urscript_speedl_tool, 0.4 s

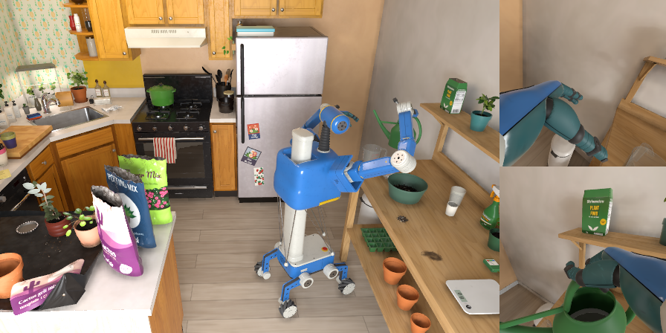R 933 764 1981, -4 75 67, 98 -12 19, 0, tips 54 57 108, 20 42 78, 4 42 52. L 731 914 2309, 69 53 -49, -61 6 -79, 96, tips 15 12 123, 21 -106 124, 4 -106 125. Base. Camera 1150, 0 48 88, 100 0 0

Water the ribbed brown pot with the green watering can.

speedl(in_tool([0.000, -0.001, -0.001, 0.00, 0.00, 0.00]), a=5) # right
rq_move(255) # right
set_thumb([0.000, 0.000, 0.000]) # right
set_index([0.000, 0.000, 0.000]) # right
set_middle([0.000, 0.000, 0.000]) # right
speedl(in_tool([0.001, 0.001, 0.000, 0.00, 0.00, 0.00]), a=5) # left
rq_move(0) # left
set_thumb([0.000, 0.000, 0.000]) # left
set_index([0.000, 0.000, 0.000]) # left
set_middle([0.000, 0.000, 0.000]) # left
set_base([-0.141, 0.073, -0.250])
